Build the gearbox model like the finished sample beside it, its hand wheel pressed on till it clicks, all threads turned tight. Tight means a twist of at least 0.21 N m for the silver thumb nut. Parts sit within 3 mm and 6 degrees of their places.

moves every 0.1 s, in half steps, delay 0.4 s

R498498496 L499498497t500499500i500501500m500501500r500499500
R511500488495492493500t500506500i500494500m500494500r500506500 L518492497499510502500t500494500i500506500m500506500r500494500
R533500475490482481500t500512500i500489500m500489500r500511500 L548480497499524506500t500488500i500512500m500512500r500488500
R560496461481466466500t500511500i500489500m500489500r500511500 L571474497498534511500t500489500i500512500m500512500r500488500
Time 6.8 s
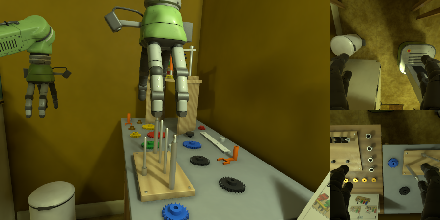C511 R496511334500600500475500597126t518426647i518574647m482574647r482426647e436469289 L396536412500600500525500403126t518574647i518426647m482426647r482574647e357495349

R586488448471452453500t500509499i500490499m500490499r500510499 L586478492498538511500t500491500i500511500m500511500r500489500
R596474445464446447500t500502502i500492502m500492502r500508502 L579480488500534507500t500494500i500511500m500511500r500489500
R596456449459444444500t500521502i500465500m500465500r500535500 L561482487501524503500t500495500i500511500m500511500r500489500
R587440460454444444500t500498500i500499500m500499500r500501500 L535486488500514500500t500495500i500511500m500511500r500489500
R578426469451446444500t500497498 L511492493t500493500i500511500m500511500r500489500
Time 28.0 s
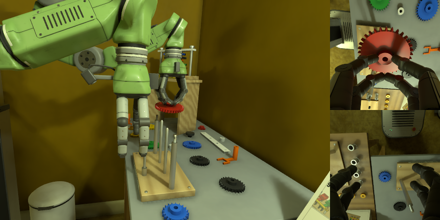C511 R482533344500600500476500597100t518442646i518558646m482558646r482442646e411494326 L506524416502600493597500524022t518518646i518481646m482494642r482506642e434492425

L486506453488572505500
L487508455490572506500
L488510456490568506500
L490510462492562507500
L492512470494552506500
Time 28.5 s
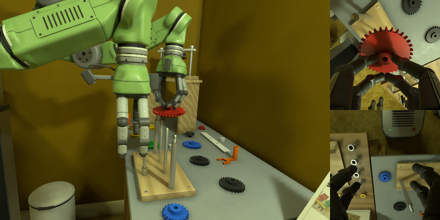C511 R482533344500600500476500597100t518442646i518558646m482558646r482442646e411494326 L502524399493599487590501456022t518518646i518481646m482494642r482506642e435488421

L493512475495542504500
L496514484496530502500
L496512491497518501500
L496508495500508500500
hold
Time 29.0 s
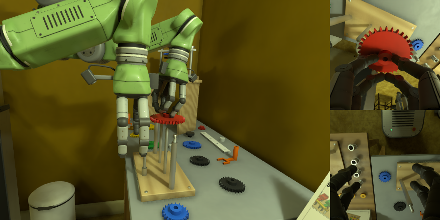C511 R482533344500600500476500597100t518442646i518558646m482558646r482442646e411494326 L499528388479597488552501414022t518518646i518481646m482494642r482506642e440483417

hold
hold
hold
hold
L498500503
hold
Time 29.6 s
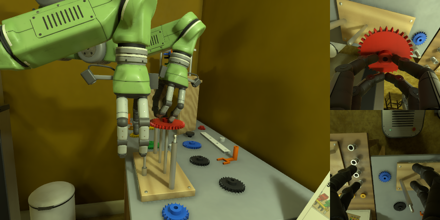C511 R482533344500600500476500597100t518442646i518558646m482558646r482442646e410494326 L499530386476597490541500409022t518518646i518481646m482494642r482506642e441483415

L498498503
hold
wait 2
L500502500
L502506501
L502508501e502504501
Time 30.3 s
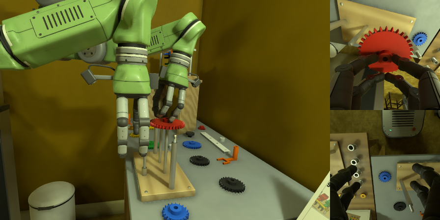C511 R482533344500600500476500597100t518442646i518558646m482558646r482442646e410494326 L499530387476597490541500409022t518518646i518481646m482494642r482506642e441484416

L499510502e499502502
L497510501e497504501
L497508501e497504501
L497508501
L497508501
L497506501
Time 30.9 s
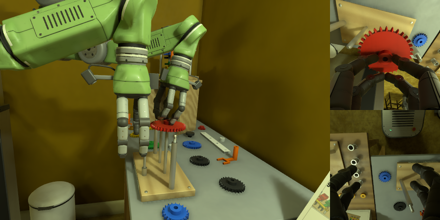C511 R482533344500600500476500597100t518442646i518558646m482558646r482442646e411494326 L500532387476597490541500409022t518518646i518481646m482494642r482506642e442484416

hold
hold
hold
L500518500499500502500
L500540500497500505500t500488496i500518494m500503499r500497499
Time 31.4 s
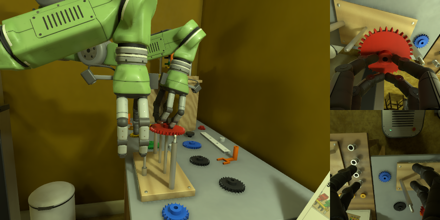C511 R482533344500600500476500597100t518442646i518558646m482558646r482442646e411494326 L500535387476597490541500409022t518518646i518481646m482494642r482506642e441486416

L502556501492500514500
L503564502489500524500t500489496i500516494m500502499r500498499
L505568503486500529500t500490496m500502499
L505568503486500529500
L504566505489500524500r500499499
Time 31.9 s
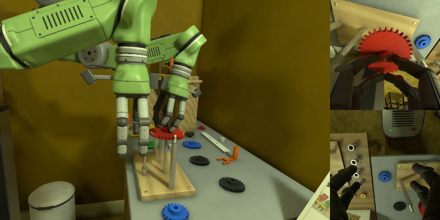C511 R482533344500600500476500597100t518442646i518558646m482558646r482442646e411494326 L500539387474596489541501409022t518518646i518481646m482494642r482506642e442488416

L501564503490500517500
L499556502495498509500t500489496i500517494m500503499r500497499
L497546501t500496500i500506499m500503500r500497500
L495534497t500497500i500505500m500504500r500496500
L495524497t500497500i500506499m500505499r500495499
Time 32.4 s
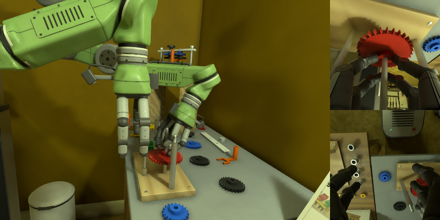C511 R482533344500600500476500597100t518442646i518558646m482558646r482442646e410494326 L501557387451585479541501409020t518518646i518481646m482493642r482507642e456492416

hold
L491514499t500504503i500498502m500495502r500504502
Lt500507503i500495503m500492503r500507503
hold
R505498503500502500500 Lt501505502i500497502m500497501r500503501
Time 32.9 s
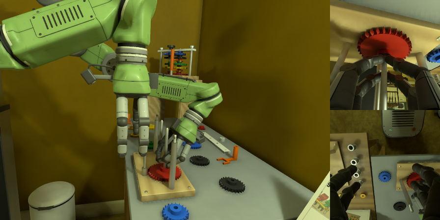C511 R481533344501600500476500597100t518442646i518558646m482558646r482442646e410494326 L501567387449583477542500409000t518507643i518491643m482494643r482506643e460498416

R521490516501508498500e523504504 Lt500501501i500499501m500503499r500498499
R539482529502514497500e543508506 L491512499t500499500i500500501r500496498
R546480529503514490500 L491510499t500501500i500499500r500498498
R542484520504510486500 L491506499t500502500i500498500m500500499r500500499
R524490511502506489500 L490482501t500503500i500497500m500498499r500502500
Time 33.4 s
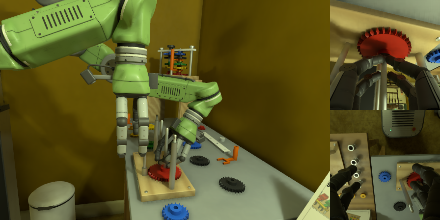C511 R482533344500600500477500597100t518442646i518558646m482558646r482442646e411494326 L502567387449583477542500409001t518508643i518491643m482487646r482512646e460499416

L490450501t501509502i500492502m500493500r500507501
L496416500t501516503i500485503m500487502r500513502
R494498499 L497398501499498502500i500488503m500488502r500512502
L511396509499486502500m500491502r500509502
L529404521500470500500m500495501r500505501
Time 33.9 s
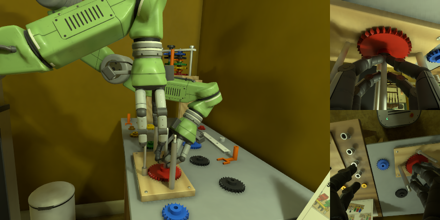C511 R492530350508600501487500599100t518442646i518558646m482558646r482442646e419497328 L501566387448582477542500409005t518509643i518489643m482490644r482510644e459499416

L551416532502450501500
L563428539502436501500
L565440544500432500500r500501500
L557450545501430498500
L545460549504430498500e481512533
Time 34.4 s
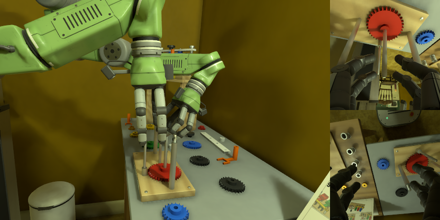C511 R492529350509600502487500599100t518442646i518558646m482558646r482442646e419497328 L504541389452583471552500414034t518525646i518475646m482476646r482524646e458483419

R496498500 L535468552505430499500e470522529
L524478555505430499500
L516488560508430498500
L506496561510432499500
L498500563511432502500
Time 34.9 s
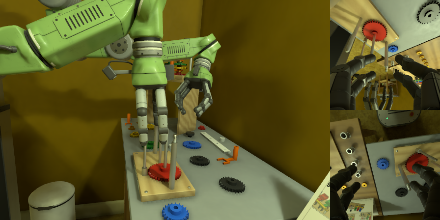C511 R492529350508600501487500599100t518442646i518558646m482558646r482442646e419497328 L521526400478583449592500461034t518525646i518475646m482475646r482525646e457479429

L492506567511432504500
L487512571511432504500
L484514572512432507500
L485512570511434509500
L486510564509440508500
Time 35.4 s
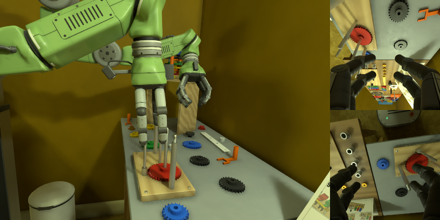C511 R492529350508600501487500599100t518442646i518558646m482558646r482442646e419497328 L526523418515588455595501532034t518525646i518475646m482475646r482525646e442487434

L488512558508448507500
L490508545506458506500
L492506534504468505500
L494502518
L495500504502496501500
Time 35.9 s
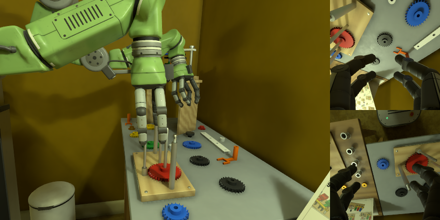C511 R492529350508600501487500599100t518442646i518558646m482558646r482442646e419497328 L523527436529592475563501577034t518525646i518475646m482475646r482525646e433490434

hold
L498498499500500500500
B501500499
L498500499 B505503491
B512507476
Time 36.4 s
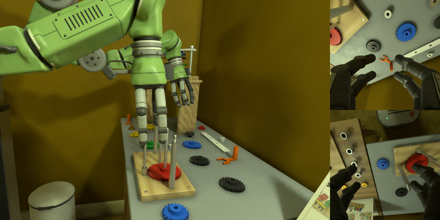C511 R492529350508600501487500599100t518442646i518558646m482558646r482442646e419497328 L522528444531594485543500590034t518525646i518475646m482475646r482525646e431491434

B521511460
B529514447
L507504504 B534517437
B536518432
B536517433
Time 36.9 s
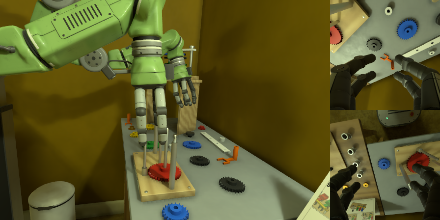C511 R493529347509600501492500600100t518442646i518558646m482558646r482442646e420497330 L527528440530594484547500588034t518525646i518475646m482475646r482525646e439491435

B533516438
B527513448
B519510462
B511505479
hold
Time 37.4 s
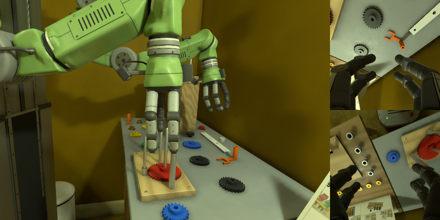C511 R501529340508600499513500599100t518442646i518558646m482558646r482442646e424497337 L554529423526594478565500576034t518525646i518475646m482475646r482525646e464491436

hold
hold
hold
hold
hold
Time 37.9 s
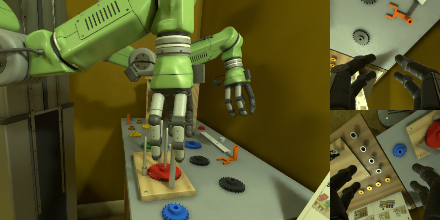C511 R504529333508600498525500597100t518442646i518558646m482558646r482442646e427497340 L567528409523594475574500567034t518525646i518475646m482475646r482525646e478491434

hold
hold
hold
hold
L504496525503486502500t500496500i500504500m500505500r500495500
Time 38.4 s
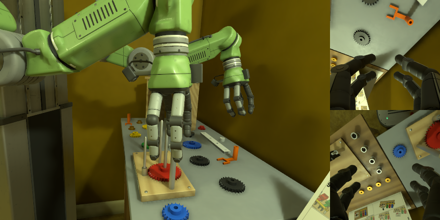C511 R504529333508600498525500597100t518442646i518558646m482558646r482442646e428497340 L567528410523594475574500568034t518525646i518475646m482475646r482525646e478491434

L511496553506472506500t500490500i500509500m500510500r500490500e512496507
L517504579508458509500t500489500i500511500m500511500r500489500e519500511
L519516599509448512500t500498500i500504500m500504499r500495499e522500515
L517522607506442510500t500500501m500501500r500499500e517500519
L514526607504440505500t500500501i500500501m500500501r500500501e511504520
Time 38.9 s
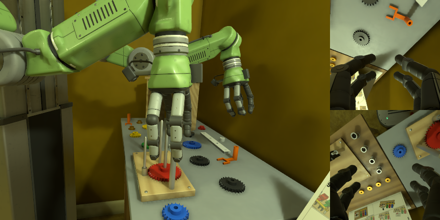C511 R503529333508600498525500597100t518442646i518558646m482558646r482442646e428497340 L567528413524595478569500573030t518523646i518477646m482477646r482523646e479490434

Re500498500 L510530607502438501500t500495499i500506499m500506499r500494499e504512521
L508532606502438497500t500497499i500501500m500502500r500498500
L505534604502438492500t500497499i500502499m500503499r500497499
L503536603502436489500t500495498i500506497m500507497r500493497
L501538602504434489500t500499500i500502500m500502500r500498500
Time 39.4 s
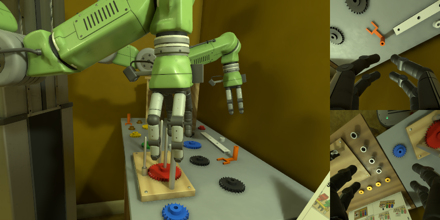C511 R504529333508600498525500597100t518442646i518558646m482558646r482442646e428497340 L572533437522597492531501595018t518517647i518483646m482484647r482516647e483490438

L499538601505434487500t500497499i500506498m500506498r500494498
L498538600508436486500t500503502i500497502m500496502r500504502
L496538599510436487500
L497540597511434488500
L498540596511436488500t500501500
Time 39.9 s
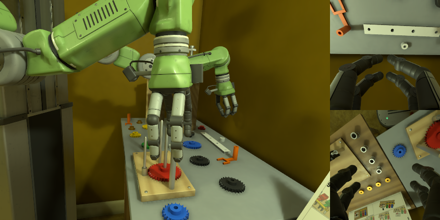C511 R503529333508600498525500597100t518442646i518558646m482558646r482442646e427497340 L574542466528596508472500596006t518511645i518489645m482491645r482509645e482495444

L498538591513438489500
L499536582514442492500
L498530568513450494500
L499524555512460495500
L499518538509472496500
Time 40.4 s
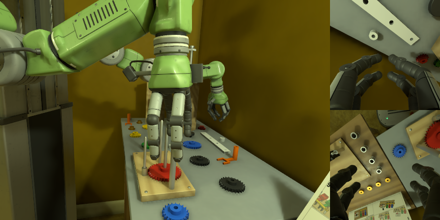C511 R503529333508600498525500597100t518442646i518558646m482558646r482442646e427497340 L573553494525591531423500563011t518513647i518487646m482487646r482513646e485498448

L498512524506482497500
L497504512
L498498503
L497498498500500500500
hold
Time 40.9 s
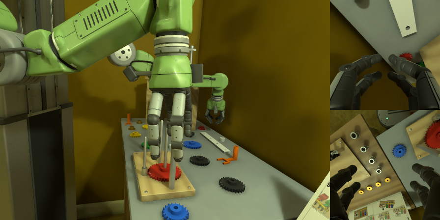C511 R504529334508600498525500597100t518442646i518558646m482558646r482442646e427497340 L573561512513587548403499526011t518514646i518487646m482487646r482513647e494498453

L497498501500498500500e505484503
Re500496500 L491500516500488500500e511482509
L484502532500480500500
L480506539503482499500
L481504540503486499500
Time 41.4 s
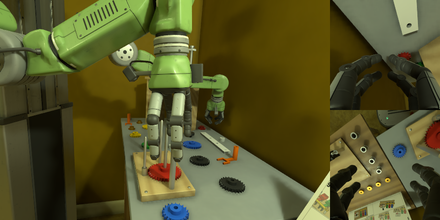C511 R503529333508600498525500597100t518442646i518558646m482558646r482442646e427497340 L573562514511586550402500522011t518514646i518487646m482487646r482513647e495498454

L483508541504484500500
L489506542505480499500
L489508542505476499500
L490508541506474501500
L489512540504472500500
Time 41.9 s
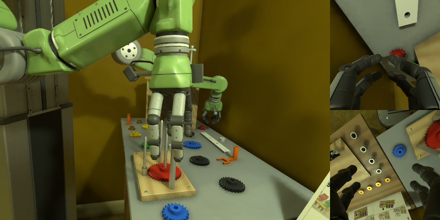C511 R504529334508600498525500597100t518442646i518558646m482558646r482442646e427496340 L569564522504585552400500509011t518514646i518486646m482487646r482513647e497495458

L486516536501470498500
L484520523498474499500
L487520511496480500500
L490518501
L494512499
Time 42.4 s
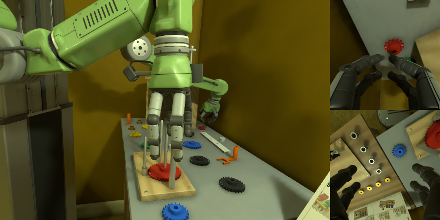C511 R504529334508600498525500597100t518442646i518558646m482558646r482442646e427496340 L566567534492583555401500486011t518514646i518486646m482487646r482513647e506490465

hold
hold
hold
hold
hold
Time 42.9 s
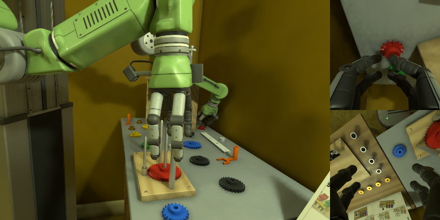C511 R504529334508600498525500597100t518442646i518558646m482558646r482442646e427496340 L564572537484584552404499472011t518513646i518486646m482487646r482513647e513485471

hold
L505504491503512499500t501501501e486522485
L513504482504524500500t501502501e470540471
L511504469504528500500
L508504463503528499500t501501501
L505504459498526499500
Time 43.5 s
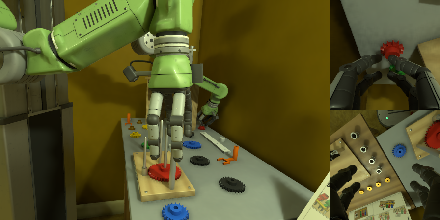C511 R503529333508600498525500597100t518442646i518558646m482558646r482442646e427496340 L564572537485584552404500472011t518513646i518486646m482487646r482513647e513485471

L505504459496522500500
L505504459496520500500
L505504459498520499500
L505504459500516500500
L507504460500512500500
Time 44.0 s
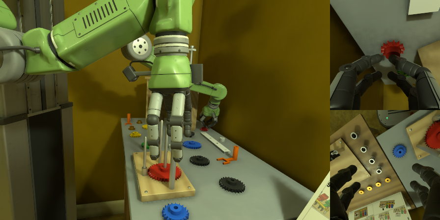C511 R503529333508600498525500597100t518442646i518558646m482558646r482442646e427496340 L567572529498584555400500498011t518514647i518486646m482487646r482513647e503496462

L511504460500512500500
L513504461503516499500
L512504468503516499500t501500500
L508500474501514498500
L504478486
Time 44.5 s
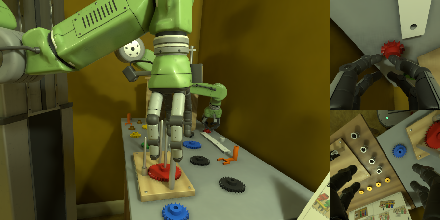C511 R503529333508600498525500597100t518442646i518558646m482558646r482442646e427496340 L570572520505584554401500510011t518514647i518486646m482487646r482513647e498499457

L500454493
L499444497
L497454498
L497472501t499499499
L498490499
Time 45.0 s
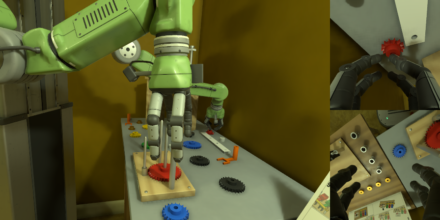C511 R504529333508600498525500597100t518442646i518558646m482558646r482442646e427496340 L573569514511583555402500521012t519514647i518486646m482487646r482513647e495501453

hold
hold
hold
hold
L497496498
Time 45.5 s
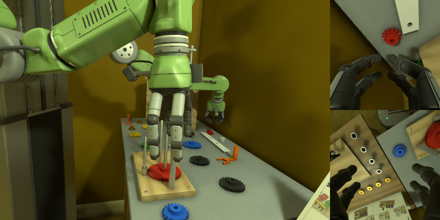C511 R503529333508600498525500597100t518442646i518558646m482558646r482442646e427496340 L573561513512583555402500521011t518513646i518486646m482487646r482513647e494500452

hold
hold
hold
L492486493492510502500t500506500i500494500m500494500r500506500
L485476489481520505500t500512500i500489500m500488500r500512500
L478480490474528508500t500513500i500487500m500486500r500514500
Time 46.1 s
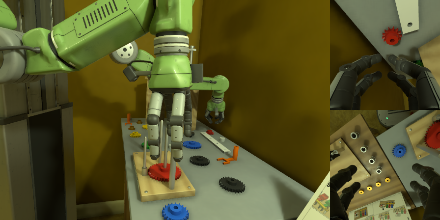C511 R503529333508600498525500597100t518442646i518558646m482558646r482442646e427496340 L573561513512583555402500521011t518513646i518486646m482487646r482513647e493500452

L478494494471532511500m500490500r500510500
L483504497471530511500
L489508498475524511500
L495512501483518509500
L496514502492510507500
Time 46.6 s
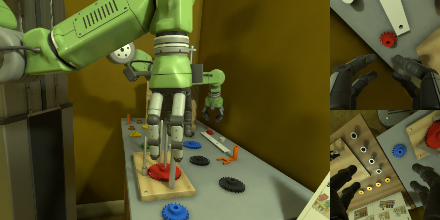C511 R503529333508600498525500597100t518442646i518558646m482558646r482442646e427496340 L569558511515592537408500539036t518526646i518475646m482474647r482526647e490498455

L497508501496504502500
hold
hold
hold
L505520512
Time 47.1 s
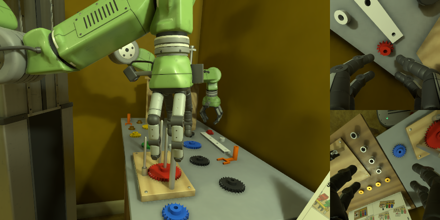C511 R504529334508600498525500597100t518442646i518558646m482558646r482442646e427496340 L568562511513597522414499552039t518527646i518473647m482473647r482527647e492496459

L510542522
L510550519
L507544511
L501534505
L497520501
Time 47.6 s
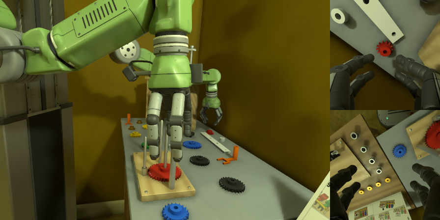C511 R503529333508600498525500597100t518442646i518558646m482558646r482442646e427496340 L569566513513597522414500552039t518527646i518473647m482473647r482528647e495496462

L497508498
hold
hold
hold
Lt500495500i500505500m500505500r500494500
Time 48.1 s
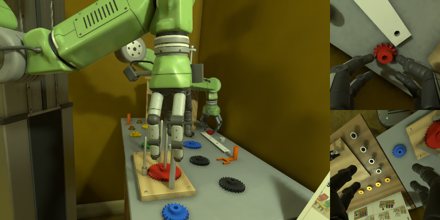C511 R503529334508600498525500597100t518442646i518558646m482558646r482442646e427496340 L570575515513597522414500552039t518527646i518473647m482473647r482528647e497497463

L498498499500498500500t500490500i500511500m500511500r500489500
Lt500489500i500512500m500512500r500488500
Lt500498500i500504499m500504499r500496499
Lt500495498i500510497m500509497r500491497
Lt500489496i500517493m500514494r500486494
Lt500487494i500518492m500516493r500484493
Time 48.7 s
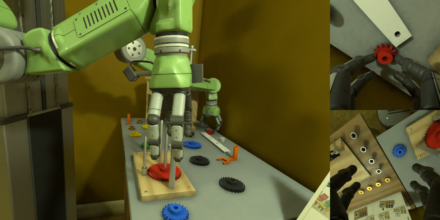C511 R504529334508600498525500597100t518442646i518558646m482558646r482442646e427496340 L570575515513597522414500551030t518523646i518477647m482477647r482523647e497497463

Lt500485495i500519493m500513495r500487495
Li500520492
L498496499
L498494499
L498488499500502500500
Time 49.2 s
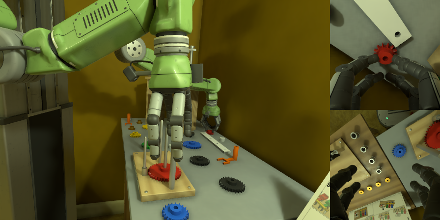C511 R504529334508600498525500597100t518442646i518558646m482558646r482442646e427496340 L570575515513597522414500551021t518519646i518482646m482493642r482507642e497496463

L498468496
L496448486500502500500
L496440451497508501500
L492446414494514503500
L490452397493518505500
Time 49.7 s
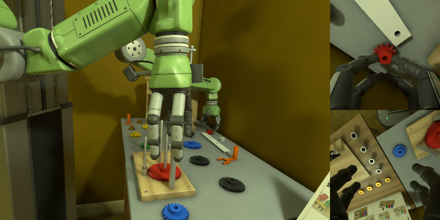C511 R504529334508600498525500597100t518442646i518558646m482558646r482442646e427496340 L570574515513597522414500551021t518518646i518481646m482494642r482506642e497496463

L490458393492518507500
L491460391492518507500
L491462391493518508500
L490464390492518509500
L490464390491520508500
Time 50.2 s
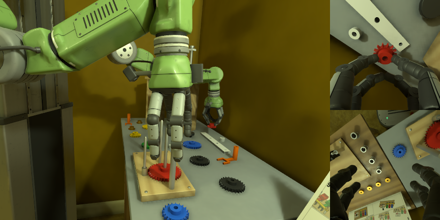C511 R503529333508600498525500597100t518442646i518558646m482558646r482442646e427496340 L569559497513598517420500561021t518518646i518481646m482494642r482506642e490496453

L488464389492520507500
L483464389493520508500
L478464390493520508500
L471462393494520506500
L461460395495520504500
